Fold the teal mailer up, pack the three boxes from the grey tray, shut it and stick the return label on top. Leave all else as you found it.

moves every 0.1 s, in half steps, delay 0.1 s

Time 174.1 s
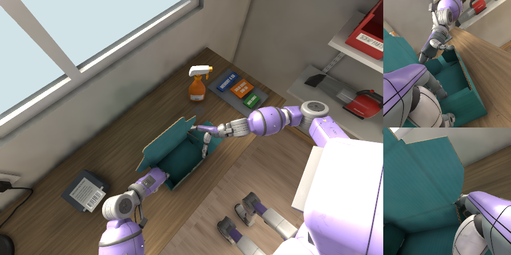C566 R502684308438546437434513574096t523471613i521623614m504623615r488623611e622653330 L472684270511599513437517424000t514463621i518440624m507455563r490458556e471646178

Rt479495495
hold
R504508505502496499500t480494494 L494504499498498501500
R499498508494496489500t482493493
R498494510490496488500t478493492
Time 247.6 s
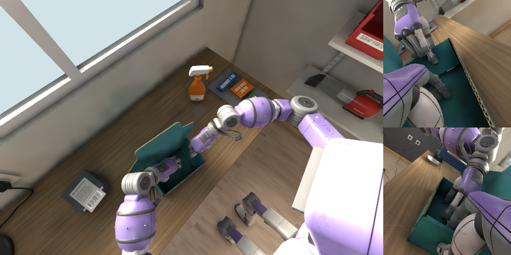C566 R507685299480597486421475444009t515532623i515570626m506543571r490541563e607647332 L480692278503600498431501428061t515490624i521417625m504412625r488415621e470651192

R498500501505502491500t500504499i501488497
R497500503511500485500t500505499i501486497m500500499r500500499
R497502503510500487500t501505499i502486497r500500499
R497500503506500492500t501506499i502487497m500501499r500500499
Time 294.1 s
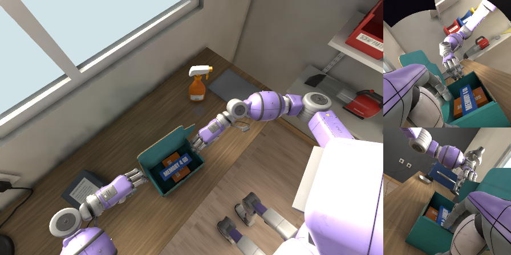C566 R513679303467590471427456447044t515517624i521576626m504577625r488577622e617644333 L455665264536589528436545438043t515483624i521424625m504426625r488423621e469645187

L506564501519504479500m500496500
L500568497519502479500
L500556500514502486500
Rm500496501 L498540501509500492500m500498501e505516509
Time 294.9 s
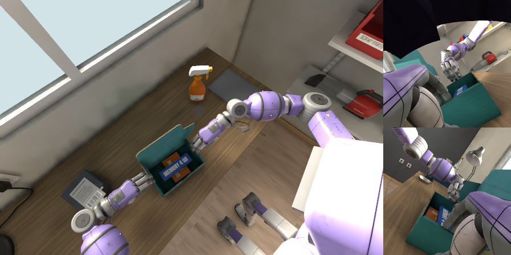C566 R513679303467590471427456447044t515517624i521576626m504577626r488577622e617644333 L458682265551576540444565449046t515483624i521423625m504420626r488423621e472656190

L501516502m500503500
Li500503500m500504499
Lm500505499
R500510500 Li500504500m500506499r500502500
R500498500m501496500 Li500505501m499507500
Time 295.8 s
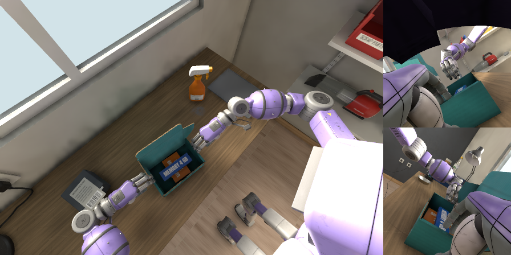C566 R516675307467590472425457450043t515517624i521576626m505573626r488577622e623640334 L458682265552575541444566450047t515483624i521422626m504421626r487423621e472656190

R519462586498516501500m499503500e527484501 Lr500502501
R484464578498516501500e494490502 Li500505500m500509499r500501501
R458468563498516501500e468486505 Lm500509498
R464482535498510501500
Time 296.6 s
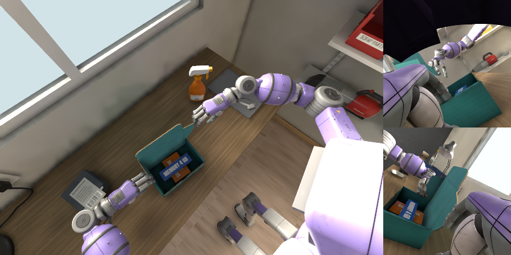C566 R514665327461589476419455462044t515517624i521576626m504577626r488577622e622636335 L458682265552575542444566450045t515483624i521423626m504422626r487424622e472656190

R491502492
R485502481 Li500505500r501500499
R493500479500498500500
R508500481500494500500
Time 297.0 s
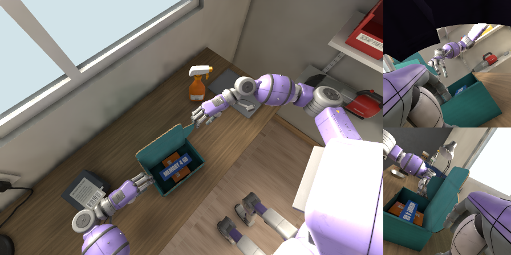C566 R512665324461589476419455462044t515517624i521576626m504576626r488577622e621637335 L458682265552575542444566450045t515483624i521424625m504423625r488424621e472656190

R514502476500492500500 Lr499499500
R511502470500488500500m501500500 Lm499510498
R505502465500486500500
R498500460500486500500
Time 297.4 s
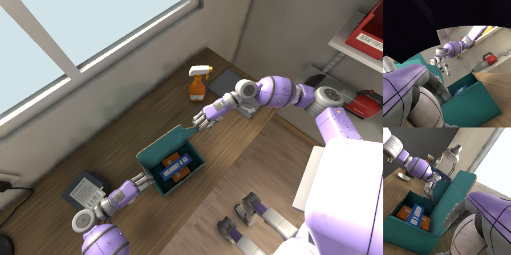C566 R515665319463589473422455456044t515517624i521576626m504576625r488577622e622637335 L458682265552575541444566450045t515483624i521424625m504423625r487423621e472656191

R490502459500488500500
R484504459500490500500i500501500m501503500
R475504461m501505500e473494502 Li500504500m500510498
R470502467
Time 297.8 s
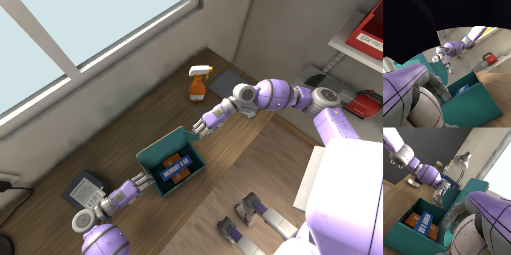C566 R514665311464589471426454451042t515517624i522575626m503573625r488577622e620638335 L458682265552575541444566450044t515483624i521425625m503423625r487423621e472656191

R478500479i499501500m501505501 Lm500511498
Li500503500
R497502500 Lm500511498
Rm500504501
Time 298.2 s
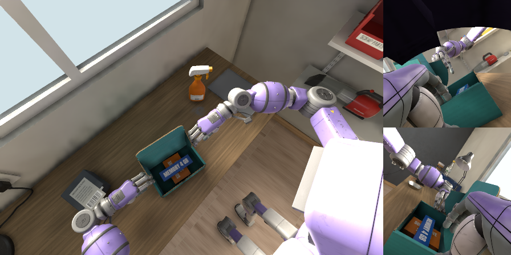C566 R510665307465589471426454451044t515517624i521576625m505576625r488577622e616637335 L458682265552575541444566450044t515483624i521424625m504423625r487423621e472656191

hold
Re495516497
Re494536492
Re491544489
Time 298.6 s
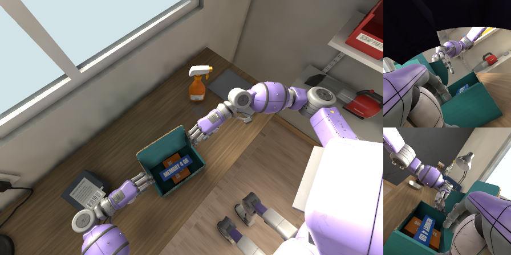C566 R510665307465589471426454451045t515517624i521576625m505577626r488577622e616639335 L458682265552575541444566450044t515483624i521424625m504423625r487423621e472656191

Rm499503500e490546488 Lm501512498
Re487548485
Re486546483 L500518500i499503500
Lm500512497
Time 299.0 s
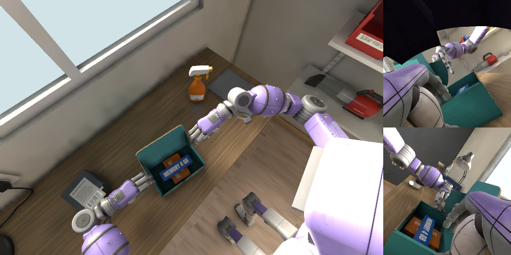C566 R510665307465589471426454451045t515517624i521576625m504577625r488577622e615648332 L458682265552575541444566450044t515483624i521424625m504423625r487423621e472656191

Rm500502500e493512495 Li499502500
hold
Lr501500501
hold
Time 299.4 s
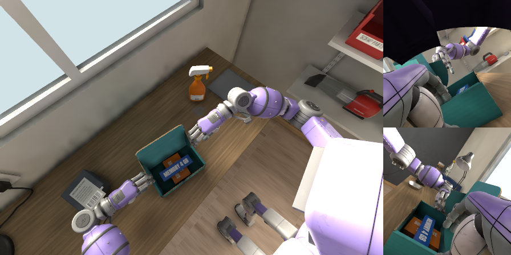C566 R510665307465589471426454451045t515517624i521576625m504577625r488577622e614652331 L458682265552575542444566450044t515483624i520424625m504423625r487423621e472656191

R503502503 Li500502499
R529502525499508498500
R558500551499518498500m500501501
R554494562492524499500 Li500502500m500513497
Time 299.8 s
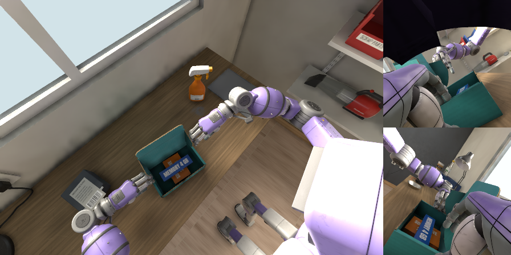C566 R514665310464589472424454454045t515517624i521576625m504578625r488577622e622652331 L458682265552575542444566450045t515483624i521424625m504423625r488423622e472656191

R525488555482526500500m500498500
R496480539474526500500 Li501501501r500499499
R480474519472526500500
R469470507472526500500
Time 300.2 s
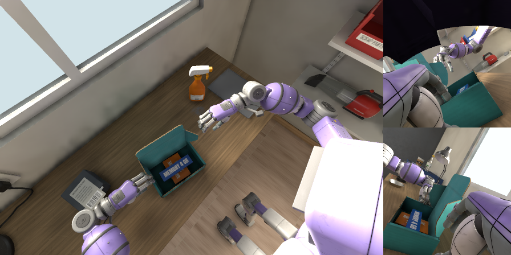C566 R519661320458584467417449476045t515517624i521576625m504577626r488577622e627652330 L458682265552575542444566450044t515483624i521424625m504423625r488424621e472656191

R462472501472524500500 Lm500513498r499499500
R459476498472524500500
R462484498472526500500
R466490497470526501500e495492504
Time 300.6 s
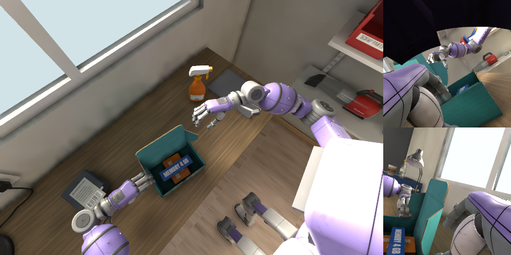C566 R512655320452577459415447499045t515517624i521576625m504577626r488577622e625651331 L458682265552575542444566450045t515483624i521424625m504423625r487423621e472656191

R470496499470526501500e500492503 Li499502500
R478502502472526500500
R484504503472524500500 Lr500499501
R488500502470526501500 Lm499514497
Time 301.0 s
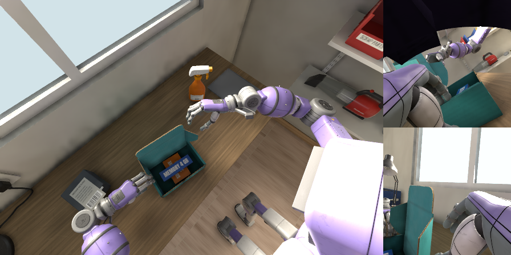C566 R505654319443567453418449527045t515517624i521576625m504577626r488577622e625650331 L458682265552575542444566450045t515483624i521424625m504423625r487423621e472656191

R493496501472524500500
R497496500480516501500 Lr501500500
R498500501 Lm500514497
hold
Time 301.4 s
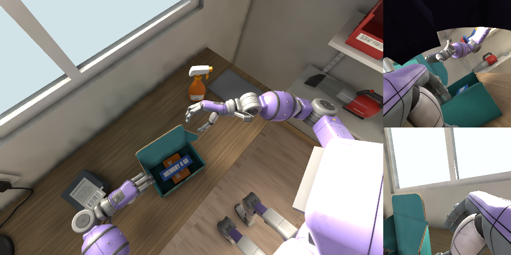C566 R504653319434557451425456549045t515517624i521576625m504577626r488577622e627650331 L458682265552575542444566450045t515483624i521424625m503423625r487423622e472656191

Li501502500
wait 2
Lm501514496
R496504501
Lr500499499
Lm500514497
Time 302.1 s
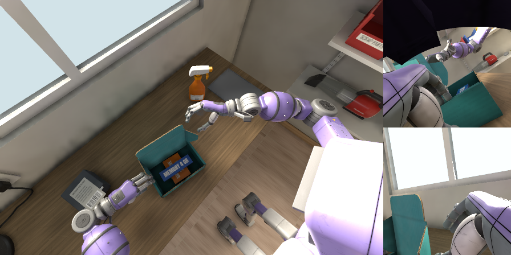C566 R504653319434557451425456549045t515517624i521576625m504577626r488577622e627651331 L458682265552575542444566450044t515483624i521424625m504423625r488423622e472656191

R498502501 Li500501501r499499500
hold
R494502489 Li499501500
R484500464
R474498446
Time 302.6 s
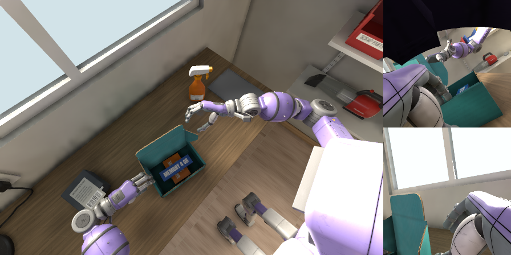C566 R503653319434557451425456549045t515517624i521576625m504577626r488577622e626651331 L458682265552575542444566450045t515483624i521424626m504423625r487423621e472656191

R469498450 Lm500515496
R481504458 Lr500499500
R504512458t501501500 Li500501500
R523520455i501498500
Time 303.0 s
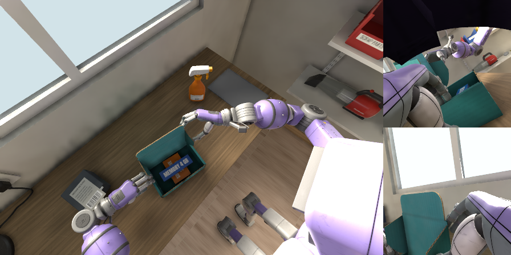C566 R498653309434557451425456549046t514517624i521578626m504577626r488577622e620657328 L458682265552575542444566450044t515483624i521424625m504423625r487423621e472656191

R528526459t502501500 Lr500501500
R527532460
R523534465t502501500i500495499
R518532472500500497500e520518486
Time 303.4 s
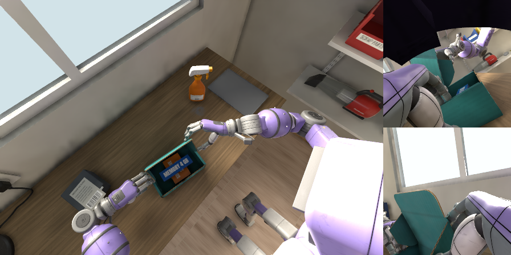C566 R504657300434557451425455549046t514517624i522580626m504577626r488577622e624664324 L458682265552575542444566450044t515483624i521424625m504424625r487423621e472656191

R509518485i499494499
Rt502501500 Lm500514497
Rt503501500i499494499
R499506498i499494500m500498499
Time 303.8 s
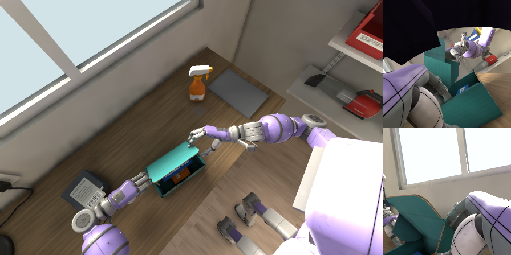C566 R506661296434558452425456549046t514517624i521578625m504578626r488577622e626666323 L458682265552575542444566450044t515483624i521424625m504424625r487423621e472656191

R501512494i499494500
R507524486499498498500i499494500 Li501500501
R510532481501498494500i499494500m501498500
R510532481504498486500
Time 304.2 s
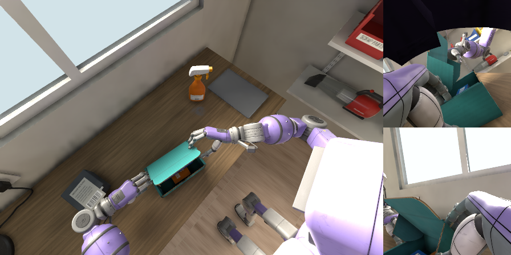C566 R507663294434558451425456549045t516517624i521576625m504577625r488577622e628668321 L458682265552575542444566450045t515483624i521424626m504423625r487423621e472656191

R508528481506500479500m500498500 Li500501500
R508528481507500476500t499500500
R508534478507500474500t498500500i500498499m499497500r499498500
R508546475510498468500m499495500
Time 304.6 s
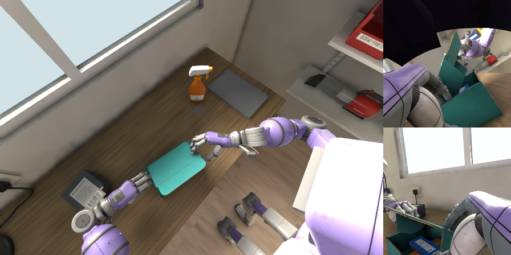C566 R509666292440566455421461547044t517518624i520574626m505579625r488580622e626667322 L458682265552575542444566450045t515483624i521423626m504424626r487423621e472656191

R507550476510498471500i500499499m499493500r499494500 Li500502499m500515495
R503540485i500501500m499492500r499492499 Lm500515494
R502520493498498491500i501503501r500491499 Lm500515494
Ri501503501r500490499
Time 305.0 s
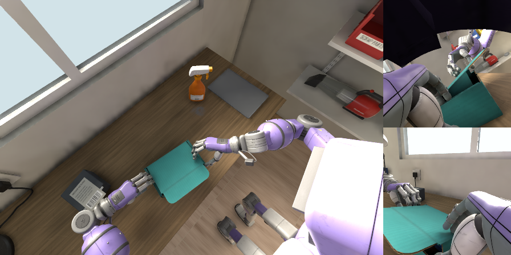C566 R511672289450577460416469545043t515518624i521574625m504577626r488582622e623667323 L458682265552574542445567450044t515483624i521424625m505424626r487423621e472656191

Ri500502500r500489499
Rr500488499
R500510497493498498500r500487499 Lm499515494
R498498501488498510500m500496499
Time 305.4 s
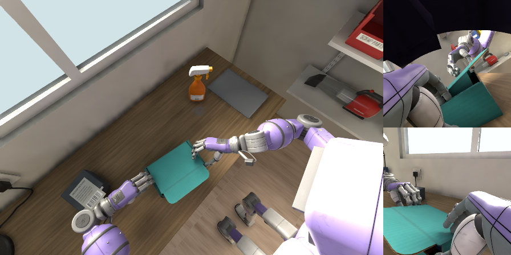C566 R511672289450577460416469545044t515518624i521576625m504576626r487582622e622667323 L458682265552574542445567450044t515483624i521424625m505424626r487423621e472656191

R495484509486500514500r500486499 Li499502500
R489466525489500509500m500502500 Lm499515494
R504458533r500501500 L500510500493502504500
R545466536500500500500m500503500r500507501e555450522 L499494496492506506500
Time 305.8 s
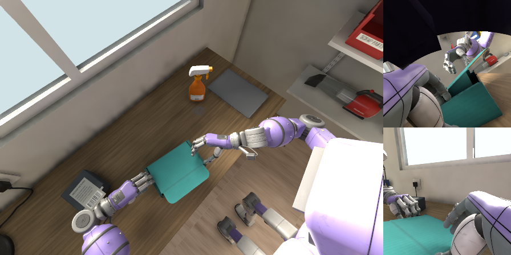C566 R510666291444570455419466547043t515518624i521576625m504574625r487568621e625667323 L458682265552574542445567450045t515483624i521423625m504423625r487423621e472656191

R563478529m500502500r500508501 L487474490489506509500
R540488514 L461454478487504513500i500500501
L452454477487500513500i501497501m500510496
L471476487i501496501m500508497
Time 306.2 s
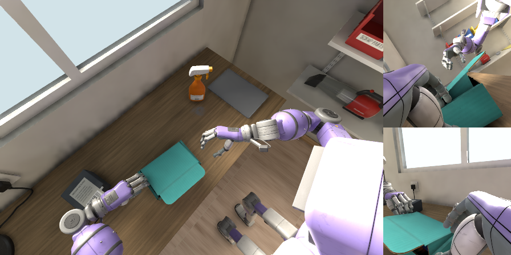C566 R519662296444570455419465547044t515518624i521576625m504576625r487576622e635658325 L452674261548581534438559448039t515483624i520428625m503429624r487425621e470649194

Li501495501m500507497r500498500
Li501494501m500506497
L500500500i501493500m500505497r501498501
Lm500504498
